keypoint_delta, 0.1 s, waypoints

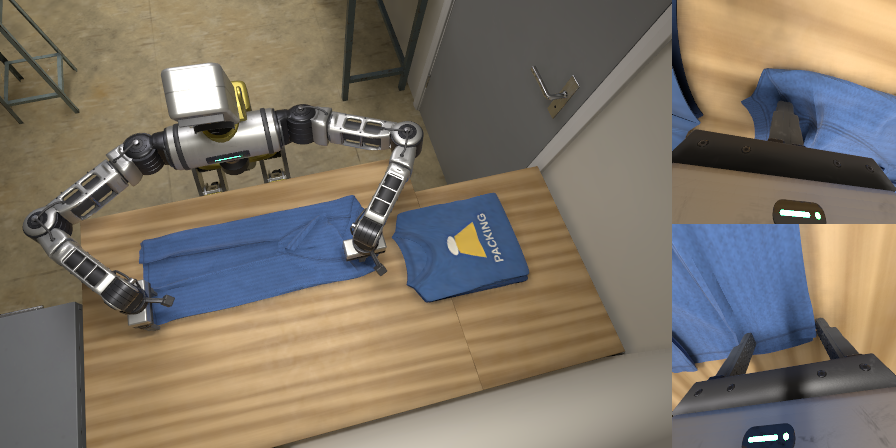R -471 1207 224, 0 100 0, 23 0 -97, 85. L 108 1207 384, 1 100 0, -97 1 -24, 0. Base. Camera 1223, 2 93 38, 100 -3 0

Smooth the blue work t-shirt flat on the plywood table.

R493503497500500500501501500 L500505499500500502500500502 B500500500
